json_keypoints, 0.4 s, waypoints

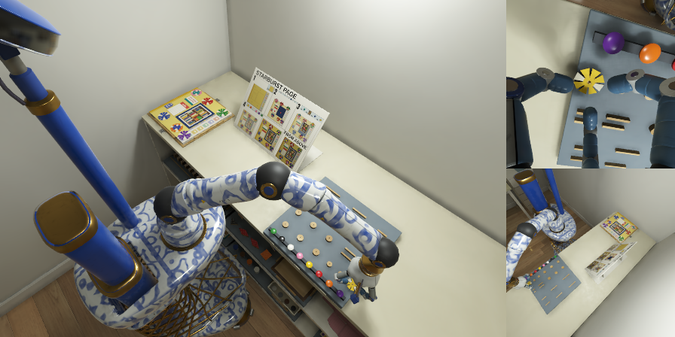R 350 -513 52, 0 0 -100, 27 96 0, 42, tips 0 -29 132, 25 14 132, -25 14 133. Base. Camera -66 -482 983, 42 45 -79, 72 -69 0
{"arm": {"points": [350.1, -512.9, 172.2, 341.7, -542.8, 52.2, 358.4, -483.3, 52.2], "thumb": [0.0, -29.2, 132.3], "index": [24.8, 14.5, 132.2], "middle": [-25.2, 14.0, 132.6]}, "base": [0.0, 0.0, 0.000]}

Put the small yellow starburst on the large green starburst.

{"arm": {"points": [352.4, -514.3, 149.3, 343.2, -544.2, 29.3, 360.0, -484.5, 29.2], "thumb": [0.0, -29.3, 132.3], "index": [24.8, 14.6, 132.1], "middle": [-25.3, 14.0, 132.5]}, "base": [0.3, -0.2, 0.000]}
